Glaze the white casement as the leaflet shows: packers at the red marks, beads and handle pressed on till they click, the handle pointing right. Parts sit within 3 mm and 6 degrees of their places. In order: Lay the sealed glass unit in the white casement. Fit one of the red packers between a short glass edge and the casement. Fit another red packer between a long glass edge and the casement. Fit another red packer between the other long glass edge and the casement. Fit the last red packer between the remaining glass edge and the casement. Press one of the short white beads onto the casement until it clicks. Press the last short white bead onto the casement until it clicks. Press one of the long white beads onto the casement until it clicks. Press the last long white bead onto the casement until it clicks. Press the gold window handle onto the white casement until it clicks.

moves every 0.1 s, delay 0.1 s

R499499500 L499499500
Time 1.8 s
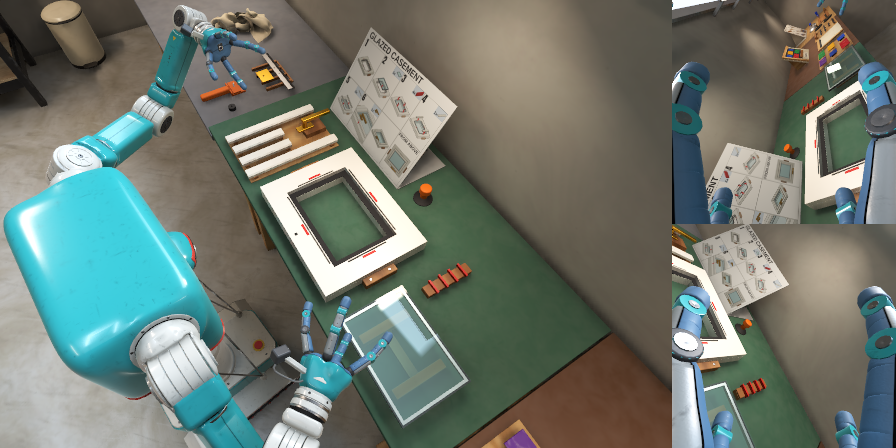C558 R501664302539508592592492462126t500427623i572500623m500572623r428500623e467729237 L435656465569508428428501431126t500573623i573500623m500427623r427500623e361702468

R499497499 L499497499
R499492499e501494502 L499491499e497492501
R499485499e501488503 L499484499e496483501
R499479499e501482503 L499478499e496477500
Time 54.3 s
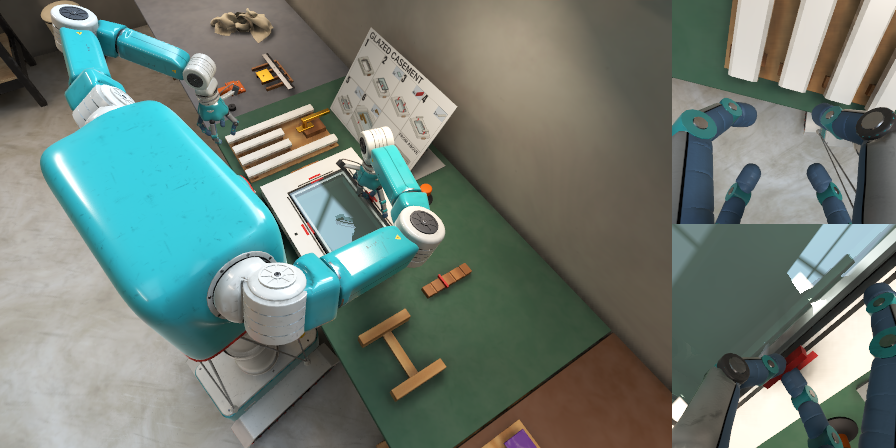C558 R521727415500600500587500550000t500493622i576500622m500506623r421500620e535665344 L408717466500600500600500501058t500536623i535500623m500464623r465500623e340639471

R499503500
R500503499500500499500
R500503499
R500503499
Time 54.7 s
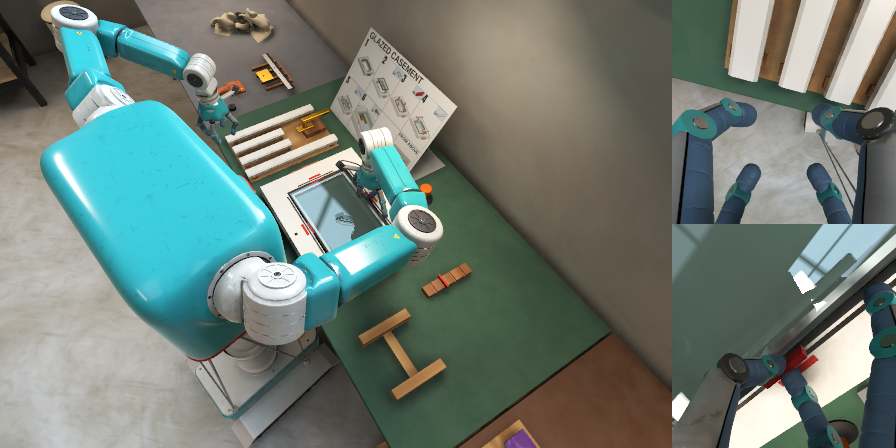C558 R521729415501600499586499550000t500493622i576500622m500506623r421500620e534665345 L408717466500600500600500501058t500536623i535500623m500464623r465500623e340639471

R499502500
Rt500507496m500489493r501500500
Rt500502499m500496498
Rt500499500m500501500r499500500
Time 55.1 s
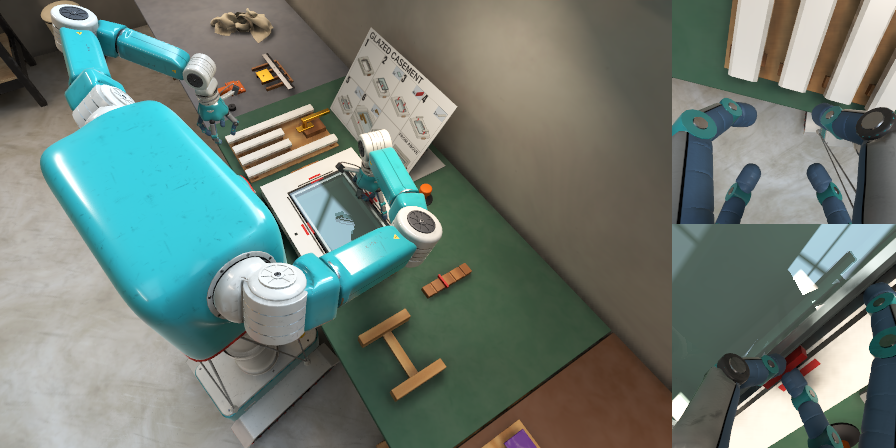C558 R521730415502600499586499550000t500493622i576500622m500506623r421500621e534666345 L408717466500600500600500501058t500536623i535500623m500464623r465500623e340639471

Rt500498500m500502500r499500500
Rt500496500m500503500
Rt500495500m500504500
hold
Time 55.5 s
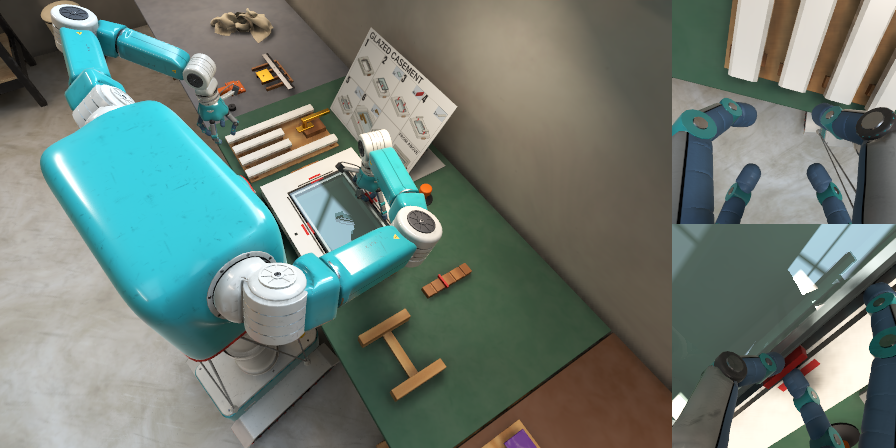C558 R521730415501600499586499550006t500490622i576500622m500509623r420500621e534666345 L408717466500600500600500501058t500536623i535500623m500464623r465500623e340639471

Rt500497500m500503500
Rt500498500m500503500
hold
Rt500500501
Rt500501500m500502501
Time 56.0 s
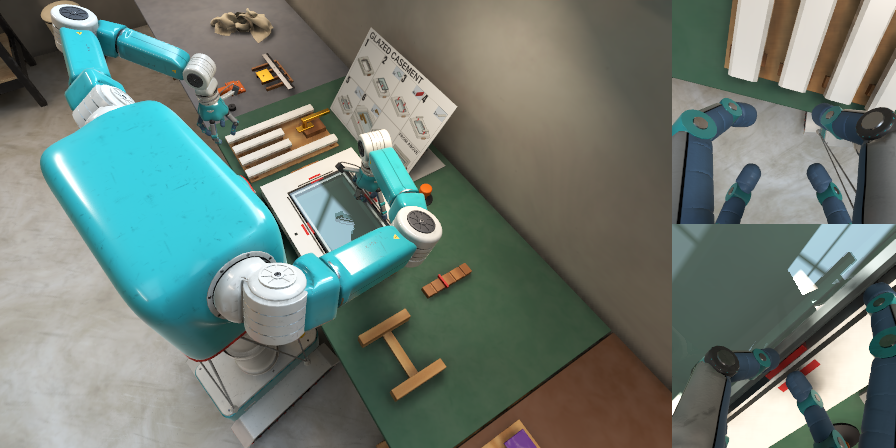C558 R521730415501600499586499550012t500487622i576500622m500512622r421500621e534666345 L408717466500600500600500501058t500536623i535500623m500464623r465500623e340639471

hold
R500498499m500500501
R501491498503500498500t500501500
R501483497506500496500
R503479493509500493500t500500501i509500495m500501500r492500495
R507480488512500490500t500499501i514500492r488500492
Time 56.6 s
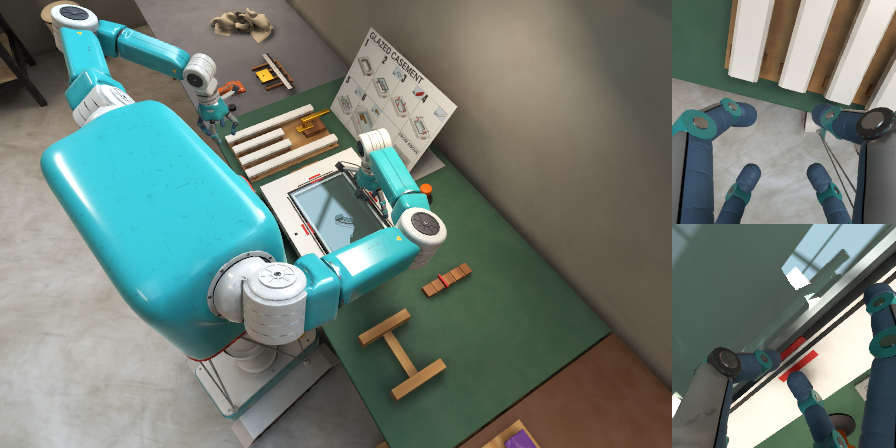C558 R522726414506600505586492550012t500488622i576500622m500513623r420500621e538663341 L408717466500600500600500501058t500536623i535500623m500464623r465500623e340639471

R512481481514500489500i514500492r488500492
R516483474514500489500t500499500i512500491m500501500r490500492e520498458
R521485467513500489500t500499500i508500494
R526487461512500491500i506500495
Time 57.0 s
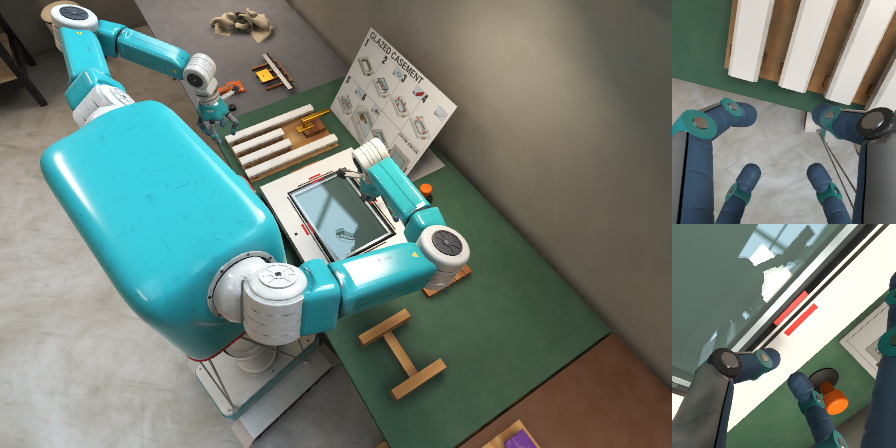C558 R528718406522594525583469546014t500487623i591500613m500514623r408500612e546661324 L408717466500600500600500501058t500536623i535500623m500464623r465500623e340639471

R529490458509500493500r498500498
R530494457506500495500r498500498
R530497458503500497500r498500498
R531500458
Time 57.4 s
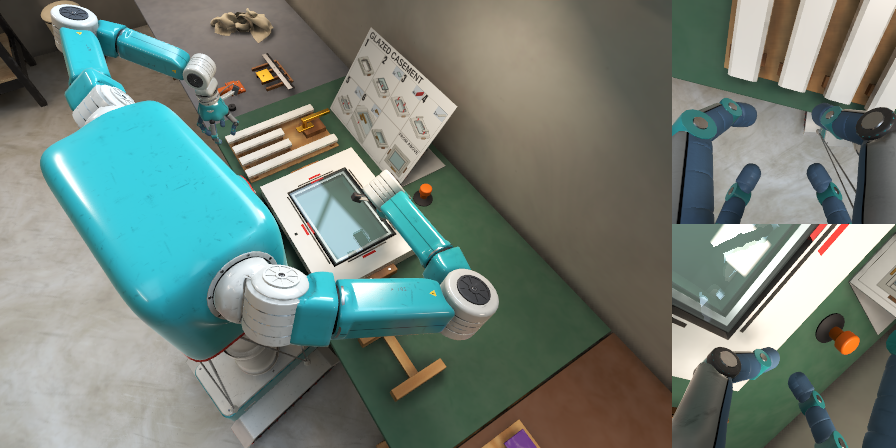C558 R541715388530588536579455541015t500486623i596500609m500514623r409500613e551657299 L408717466500600500600500501058t500536623i535500623m500464623r465500623e340639471

R531502459498500502500
R531505459496500504500r496500497
R530508460493501506500
R530512461490501508500
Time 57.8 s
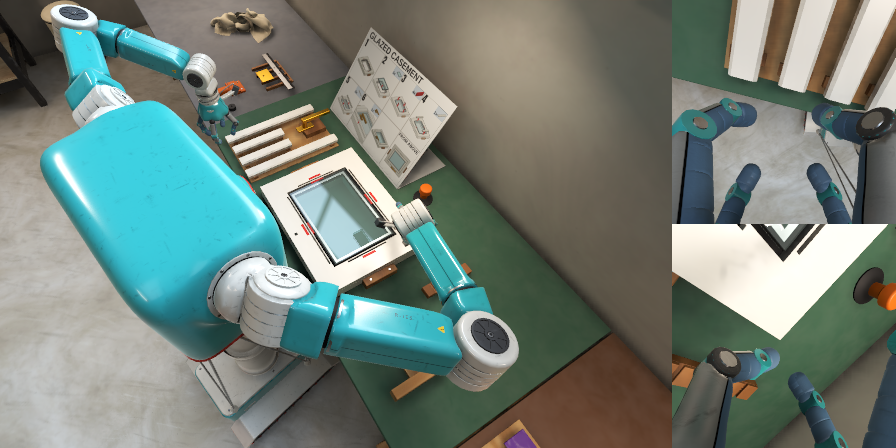C558 R555717370527590533581460543015t500486623i596500609m500514623r409500613e550650282 L408717466500600500600500501058t500536623i535500623m500464623r465500623e340639471

R527515466488500510500r497500497
R522518472487500511500r497500497
R516520479486500511500r497500497
R511519486486500511500r498500498
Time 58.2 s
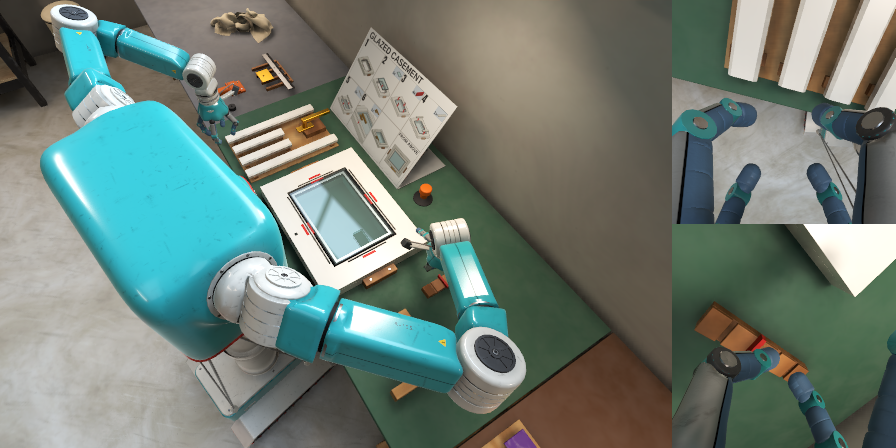C558 R565724356513598516586481548015t500486623i596500609m500514623r408500612e550648281 L408717466500600500600500501058t500536623i535500623m500464623r465500623e340639471

R507516492488500509500
R504513496491500507500
Rr498500498
R499501500499500501500r498500498
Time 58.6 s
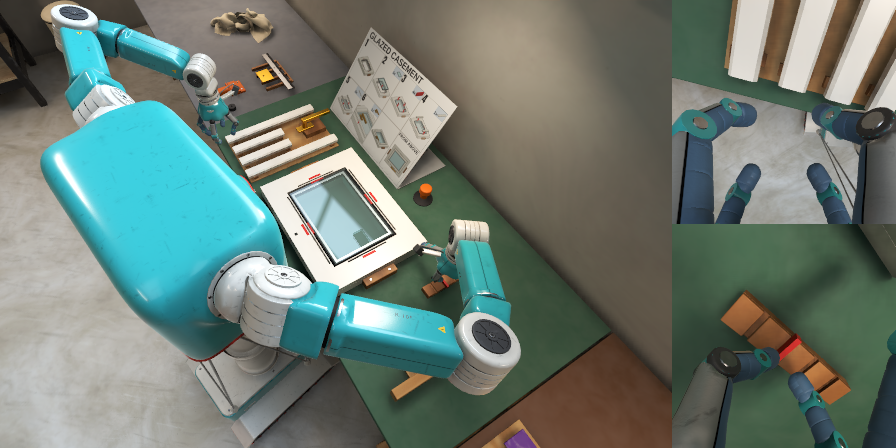C558 R568731353500600500587500550015t500486623i596500609m500514623r409500613e551652287 L408717466500600500600500501058t500536623i535500623m500464623r465500623e340639471

hold
hold
R500505499r496500497
R500511499499499500500
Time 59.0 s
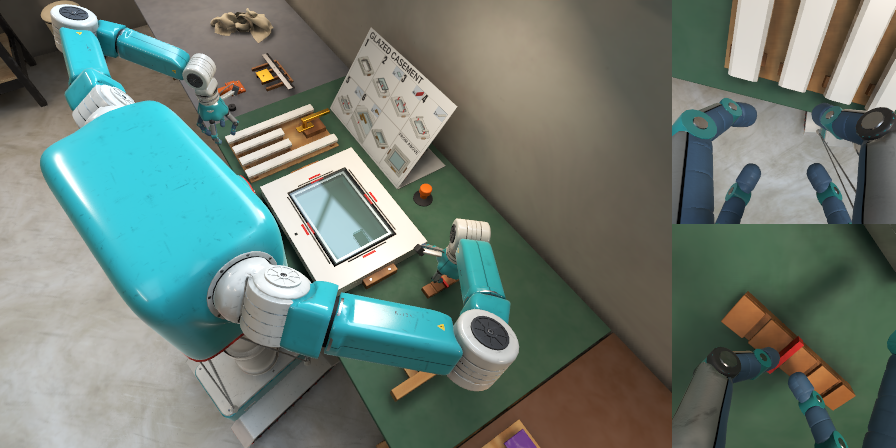C558 R568732353500600500587500550015t500486623i596500609m500514623r410500614e551652287 L408717466500600500600500501058t500536623i535500623m500464623r465500623e340639471

R500512500
R500509500r497500497
R500504499r497500497
Rr497500497
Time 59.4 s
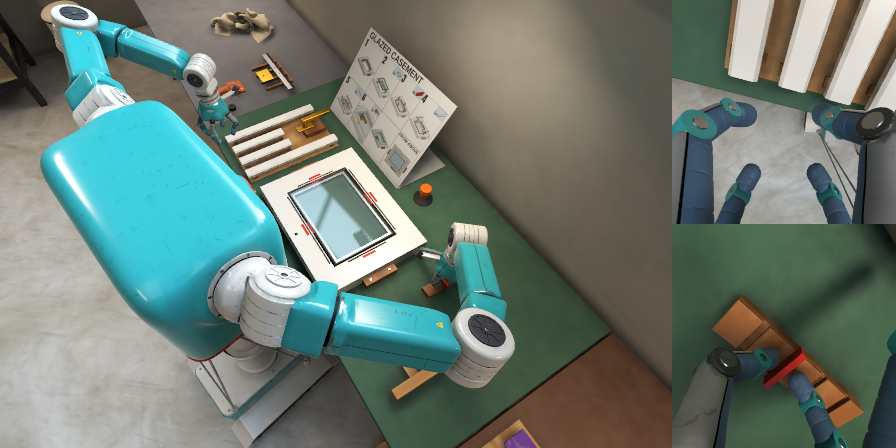C558 R568737353500600499586500550014t500486623i596500609m500514623r407500611e551655289 L408717466500600500600500501058t500536623i535500623m500464623r465500623e340639471

Rt500504500m500496500
Rm500495500
Rt500505500
R499500500t500505500m500495500
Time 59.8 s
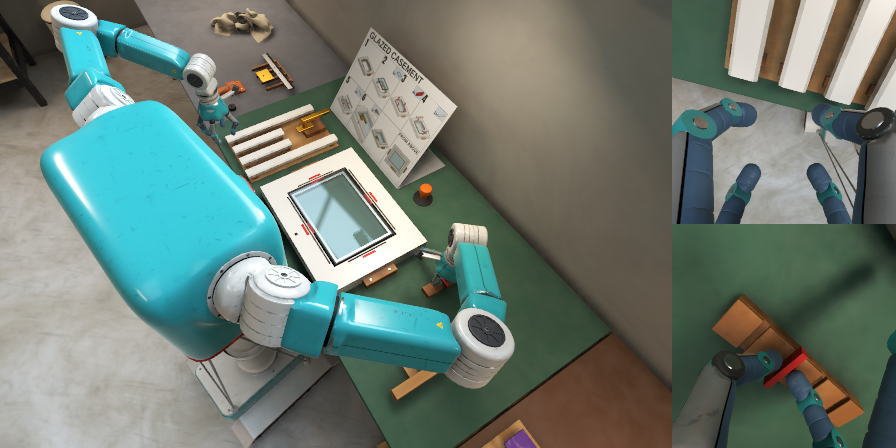C558 R568737353500600499586500550007t500490623i596500609m500510623r407500611e550655289 L408717466500600500600500501058t500536623i535500623m500464623r465500623e340639471

Rt500505500m500495500
Rt500505500m500495500
Rt500502498m500495497r497500498
Rt500506495i496500503m500489493r499500499
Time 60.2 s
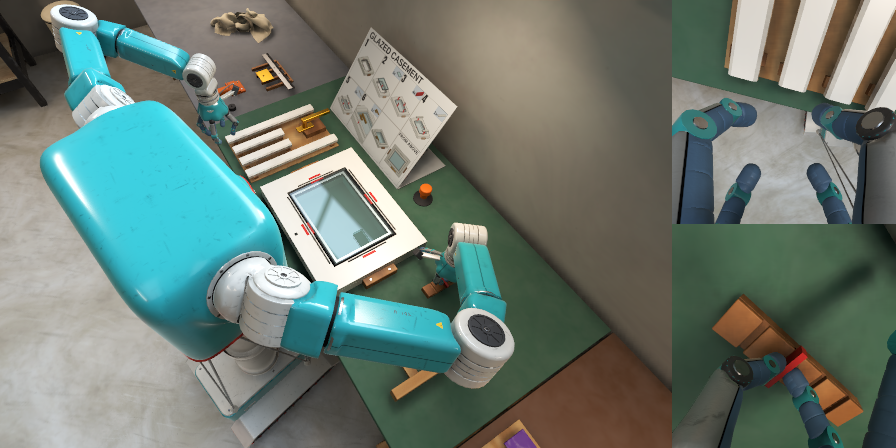C558 R568736353500600499586500550002t500493624i596500609m500508624r406500611e551655289 L408717466500600500600500501058t500536623i535500623m500464623r465500623e340639471

Rt500510492i495500504m500484488r503500502
Rt500511493i495500504m500485490r505500504
Ri495500504r505500504
R500495499i495500504r505500504
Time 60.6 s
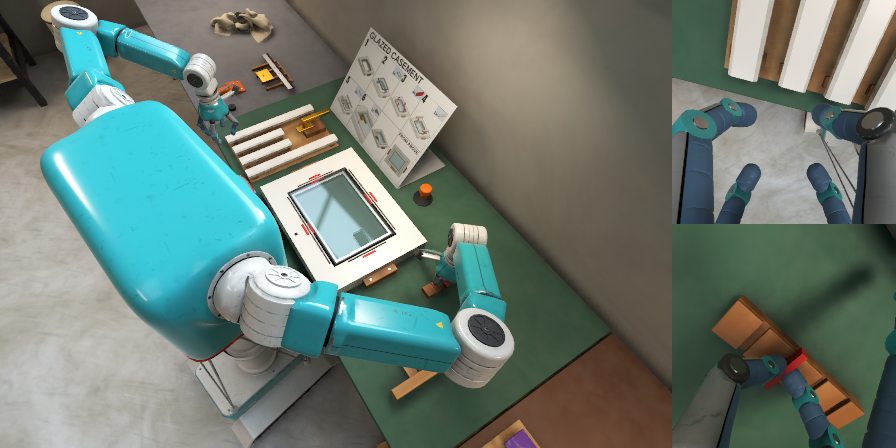C558 R568737353500600499586500550000t500493622i591500613m500507622r409500613e550655289 L408717466500600500600500501058t500536623i535500623m500464623r465500623e340639471

R500491499501501499500i494500504r506500504
R498487500503504497500i494500504r506500504
R497485500504508496500i494500504r506500504
R495483501506511495500i494500503r506500503
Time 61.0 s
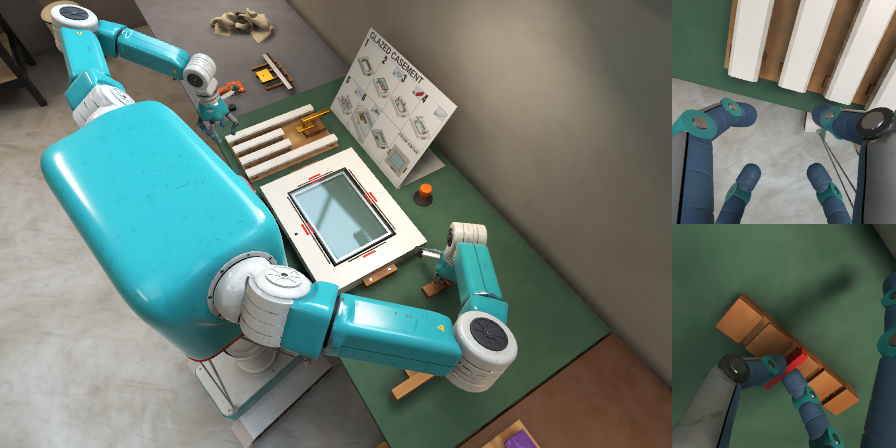C558 R567732353503600503589496545000t500493622i584500617m500507622r416500618e550652286 L408717466500600500600500501058t500536623i535500623m500464623r465500623e340639471

R493481502508513494500i494500503
R489481503508514494500
R487482504508515495500i495500502r504500502
R484484505509515496500
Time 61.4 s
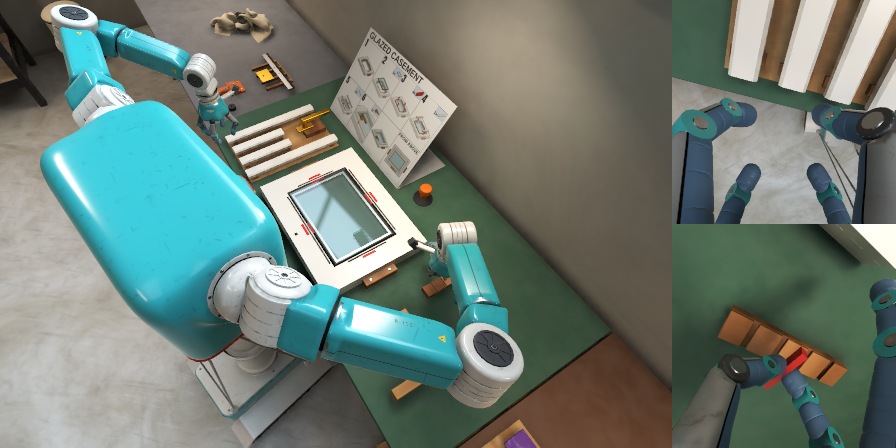C558 R563725355514598512596484525000t500493622i578500620m500507622r421500620e550649280 L408717466500600500600500501058t500536623i535500623m500464623r465500623e340639471

R482485506509515496500
R479487507509516497500
R478488508508516498500
R475490509508516500500
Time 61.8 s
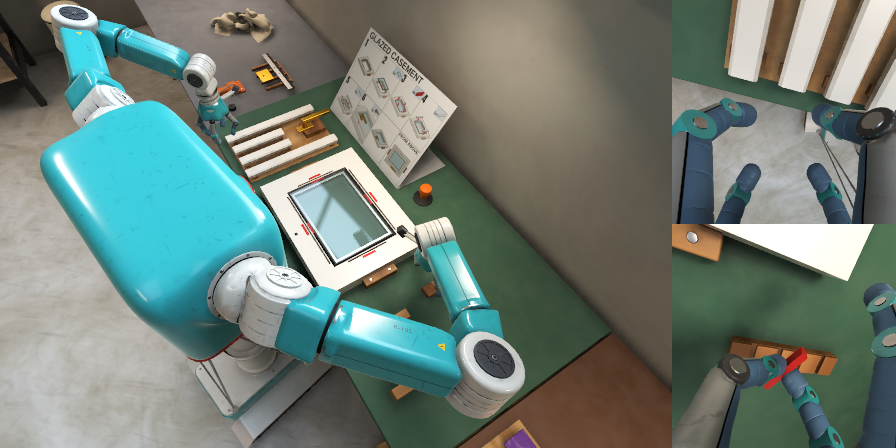C558 R555719358523595521597477499000t500493622i576500621m500507622r424500622e549649278 L408717466500600500600500501058t500536623i535500623m500464623r465500623e340639471

R473492510507516501500
R472494511507516502500
R471495512506517503500
R470497512505517504500
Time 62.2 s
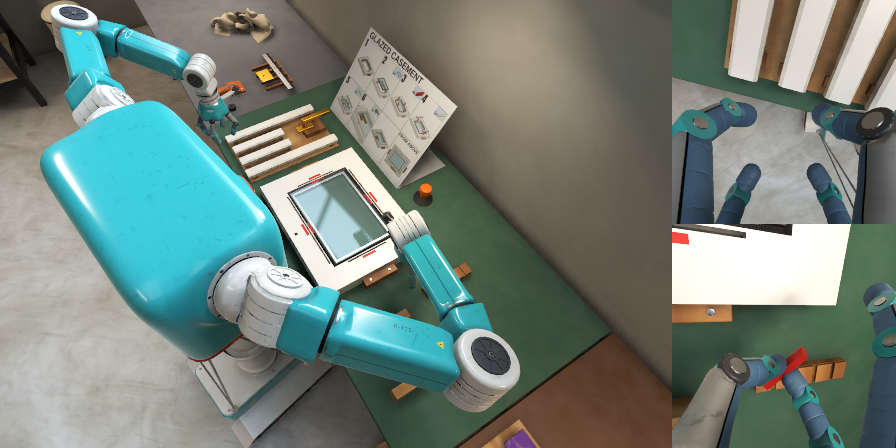C558 R543717363526594524595481474000t500493622i576500621m500507622r424500622e549654282 L408717466500600500600500501058t500536623i535500623m500464623r465500623e340639471

R471499511503517505500e502515521
R472501511502517507500e501515523
R473502511501516507500
R475503510500516508500
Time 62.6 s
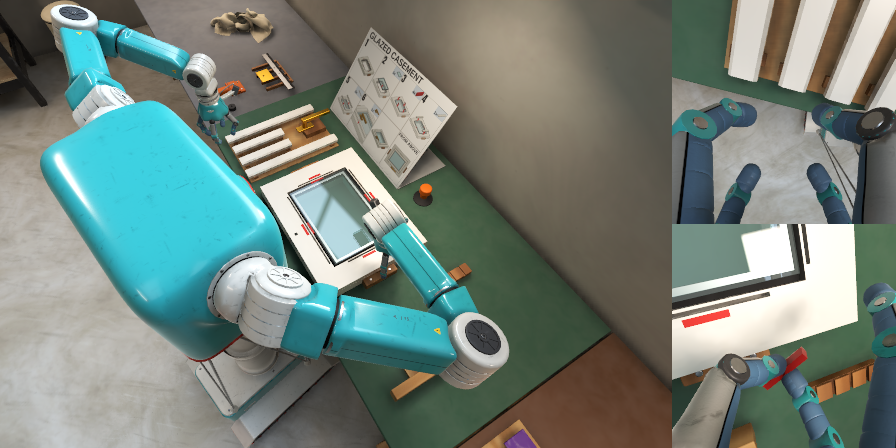C558 R531718368523595521586490450000t500493622i576500621m500507622r424500622e550660291 L408717466500600500600500501058t500536623i535500623m500464623r465500623e340639471

R477505509499516509500
R480506508498515509500
R482506507497515509500
R485507506496515509500
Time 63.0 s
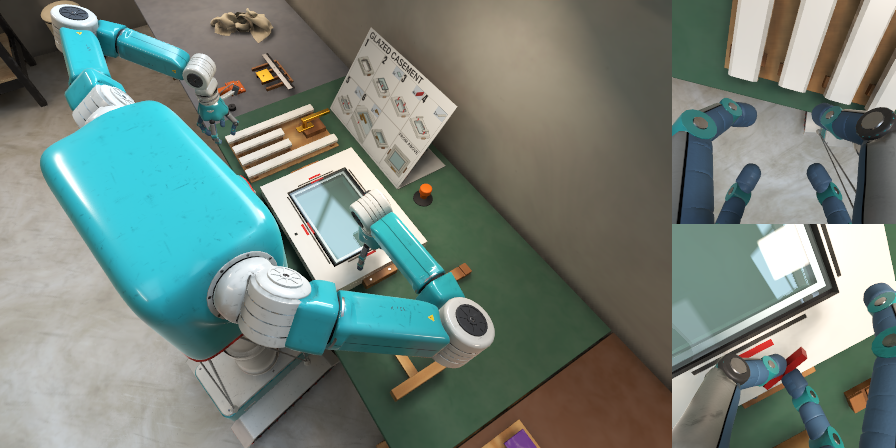C558 R522721371515598514573499432000t500493622i576500621m500507622r424500622e548667300 L408717466500600500600500501058t500536623i535500623m500464623r465500623e340639471

R488509505495515509500
R491510504494514508500
R493510503494513508500
R495508502495512507500
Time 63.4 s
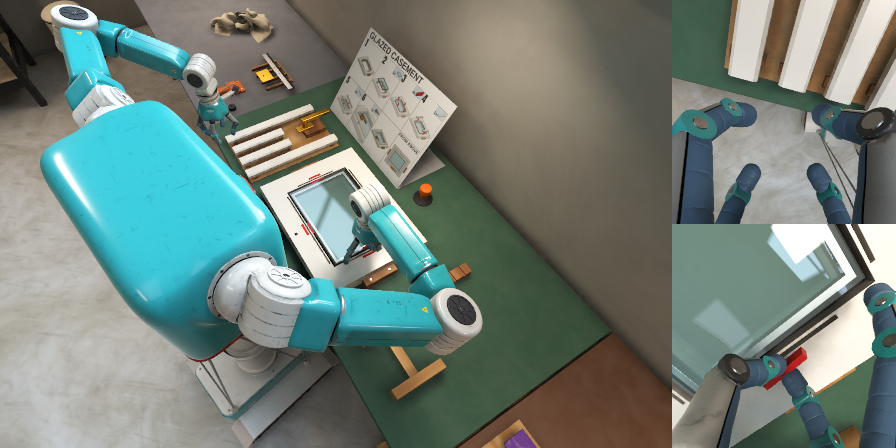C558 R518725373504600503557500418000t500493622i576500621m500507622r424500622e546672306 L408717466500600500600500501058t500536623i535500623m500464623r465500623e340639471

R497506501496509505500
R499502500498505503500
R500500500
hold
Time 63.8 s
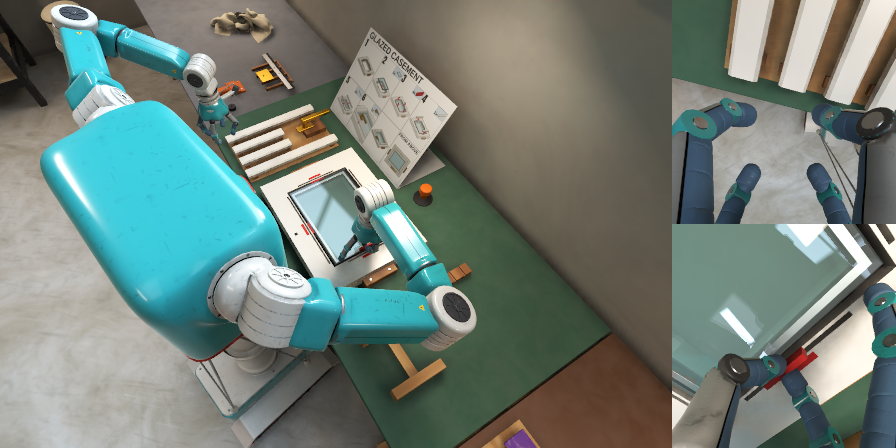C558 R517727373499600499549500413000t500493622i576500621m500507622r424500622e545674307 L408717466500600500600500501058t500536623i535500623m500464623r465500623e340639471

hold
hold
R500500499503499501500
R500502499504498501500
R500503499503498501500
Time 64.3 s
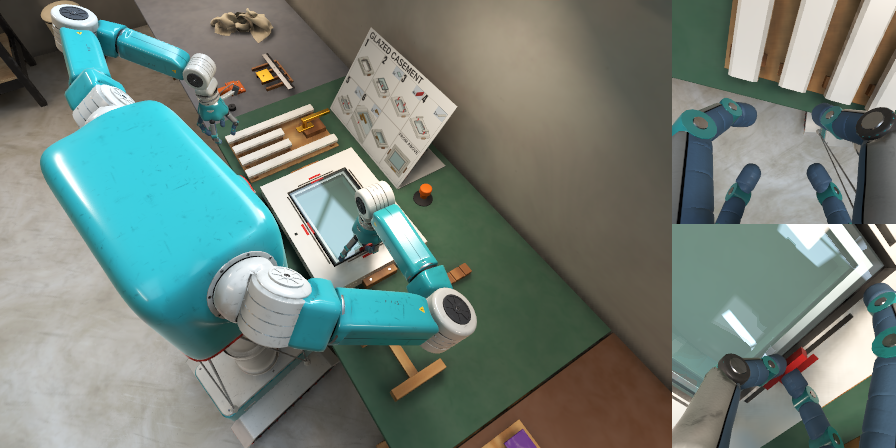C558 R517728373498600502550503414000t500493622i576500621m500507622r424500622e545674305 L408717466500600500600500501058t500536623i535500623m500464623r465500623e340639471

R499503500
R500503500
R500503500
R499502499
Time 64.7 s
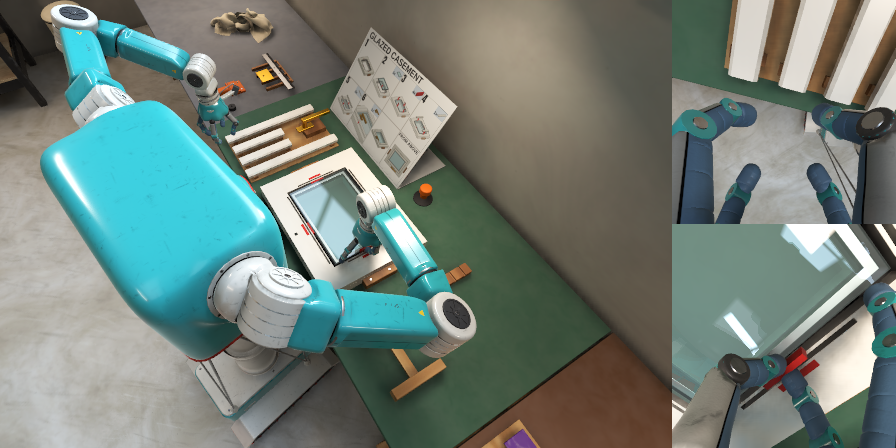C558 R518730373498600504551504414000t500493622i576500621m500507622r424500622e545675304 L408717466500600500600500501058t500536623i535500623m500464623r465500623e340639471

R499500499t500508496m500489494r501500500
Rt500503498m500496498
Rt500499500m500501500r499500500
Rt500498500m500502500r499500500
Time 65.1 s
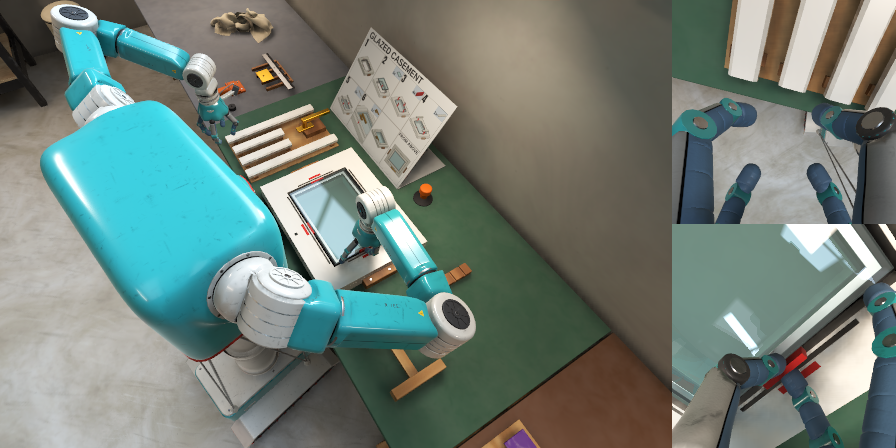C558 R517730373498600504551504414002t500492623i576500621m500507622r424500622e545675304 L408717466500600500600500501058t500536623i535500623m500464623r465500623e340639471

Rt500497500m500504500
Rt500497499m500504500
Ri503500499m500504500r498500499
Rt500498500i510500495r489500494
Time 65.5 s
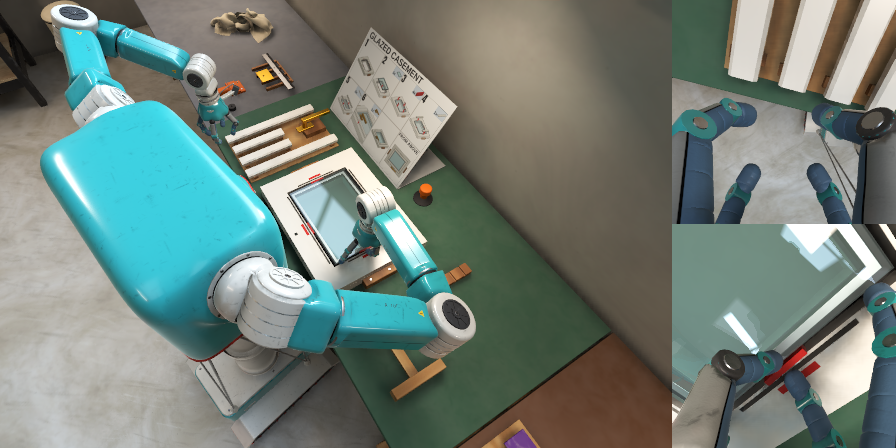C558 R517730373498600504551504414009t500488622i576500621m500511622r423500622e545675304 L408717466500600500600500501058t500536623i535500623m500464623r465500623e340639471

Rt500498501i511500494m500503501
Ri510500494r491500494
Rm500503501
hold
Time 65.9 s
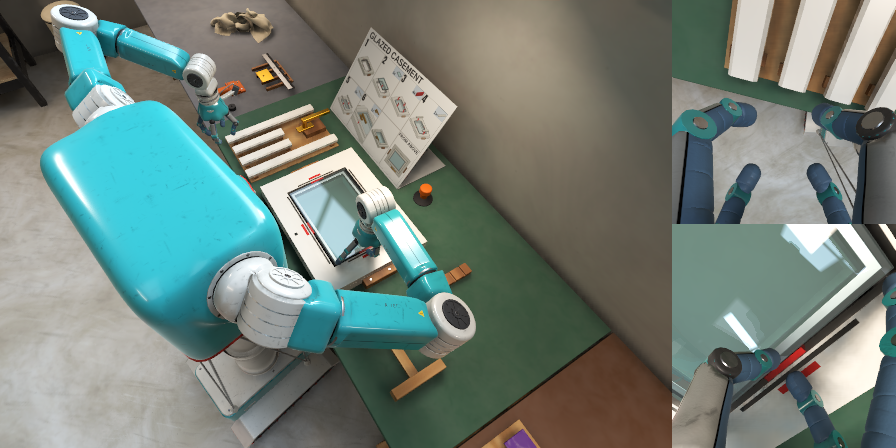C558 R517730373498600504551504414011t500487623i587500615m500512622r413500616e545675304 L408717466500600500600500501058t500536623i535500623m500464623r465500623e340639471

Rm500503502r498500499
R500497499m500504502
R502487498502500497500
R508476496503500494500m500502501
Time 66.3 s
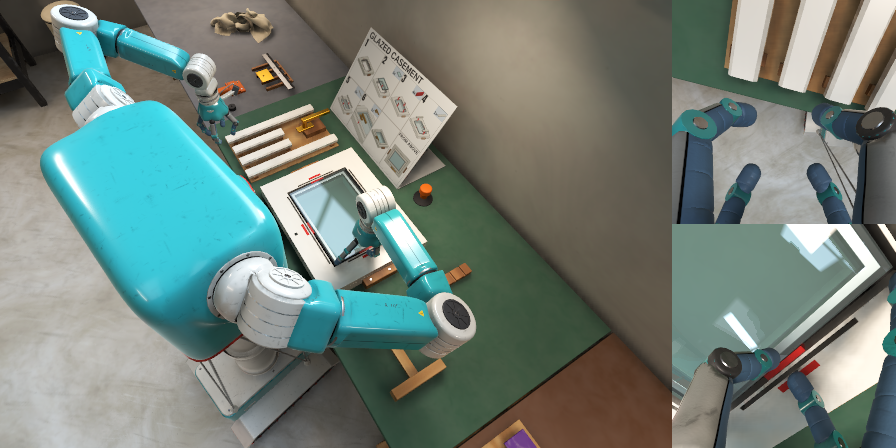C558 R518728373499600505551504414015t500487623i588500614m500515623r410500614e545674303 L408717466500600500600500501058t500536623i535500623m500464623r465500623e340639471

R520471491505501491500i504500497m500499500r497500497
R533473485506501490500i506500496
R541479481506500489500t500499500i506500496r495500496
R544485480505500490500i504500497r495500496
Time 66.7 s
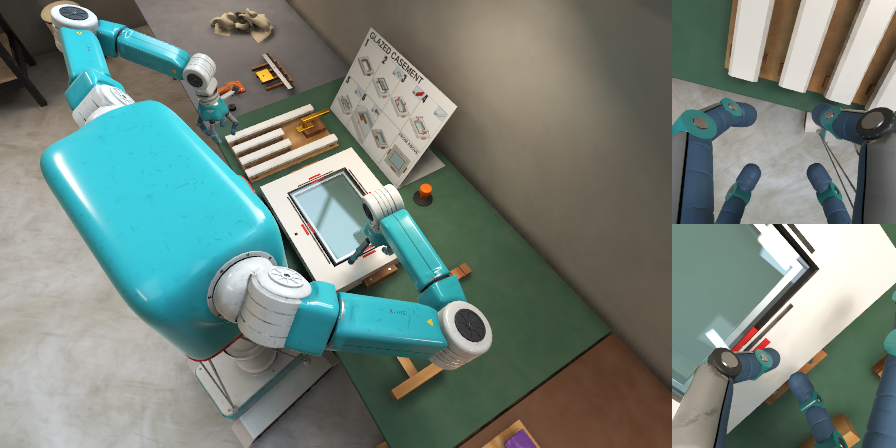C558 R531717368514598513551504414014t500486623i594500611m500514623r408500612e548665293 L408717466500600500600500501058t500536623i535500623m500464623r465500623e340639471

R545490480505500490500i502500498r496500497
R545492480505500490500
R545494480506500489500i501500499r499500499
R542495481506501489500i503500497m500501500
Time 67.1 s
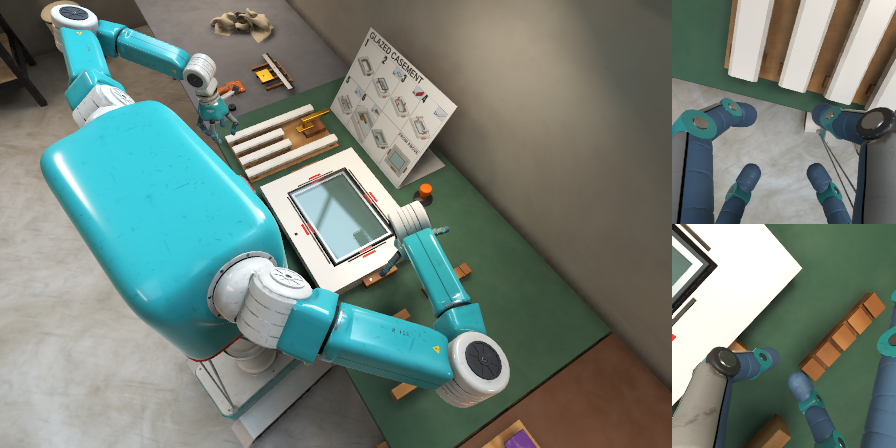C558 R551714359528594520552503414015t500486623i594500611m500514623r404500609e547657278 L408717466500600500600500501058t500536623i535500623m500464623r465500623e340639471

R530497486505501490500i503500497
R517498492505500491500
R507498497503500494500
Ri502500498
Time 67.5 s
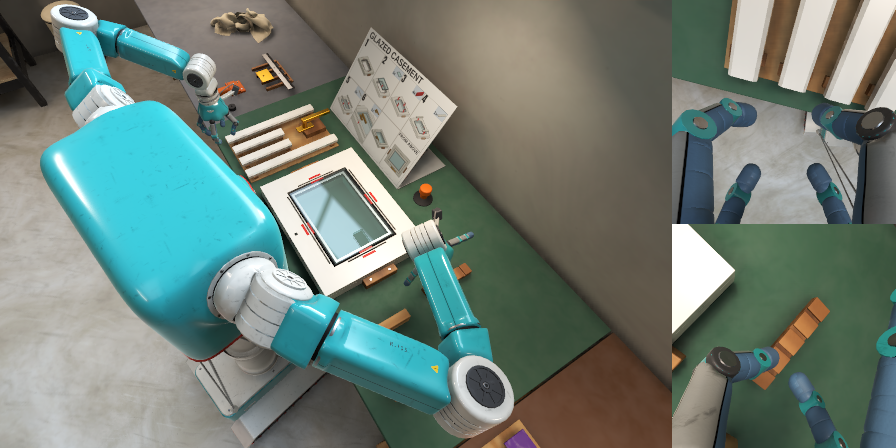C558 R560713355539588526552502414016t500486623i594500610m500515623r405500610e545654270 L408717466500600500600500501058t500536623i535500623m500464623r465500623e340639471

hold
hold
hold
Ri502500498 B500500499
B500500490
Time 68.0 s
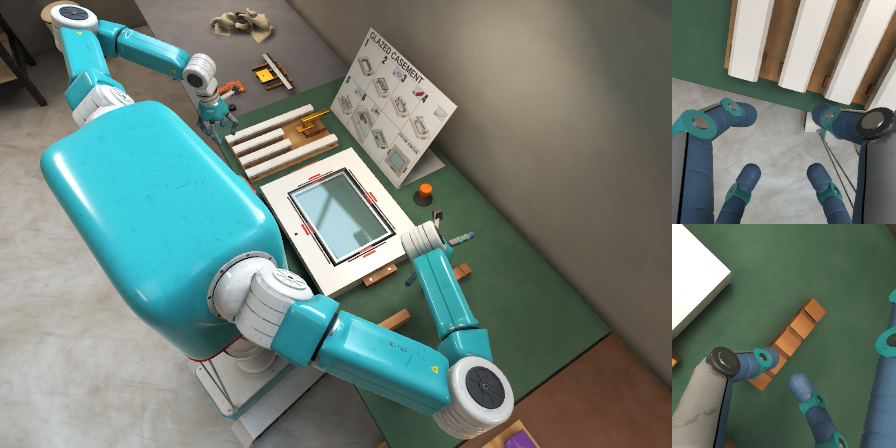C558 R560713356540588526551502414016t500486623i594500611m500515623r405500610e545654271 L408717466500600500600500501058t500536623i535500623m500464623r465500623e340639471

B500500473
R499499498i502500498 L500498499 B500500454
L501498499 B500499442
R501499499 B500497438
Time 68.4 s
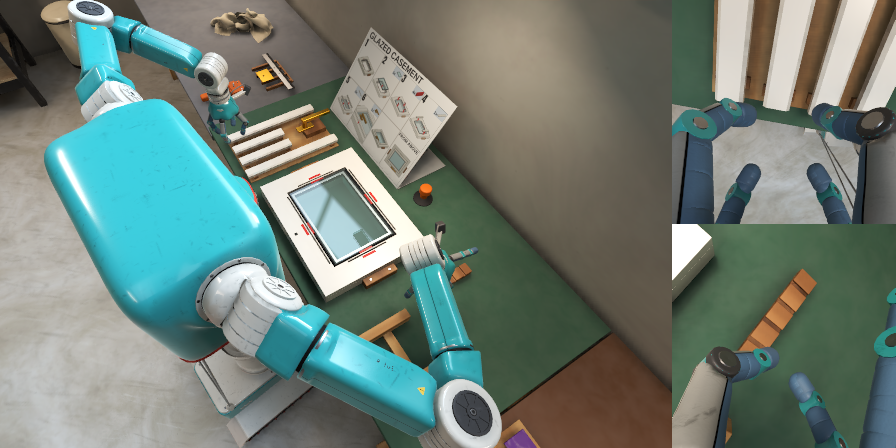C558 R560713340542588521542502409016t500486623i593500612m500515623r405500610e536654258 L421716468500600500600500490058t500536623i535500623m500464623r465500623e354639480

Ri502500498 B500496440
B500495449
Ri502500498 B500493466
Ri502500498 B500491485
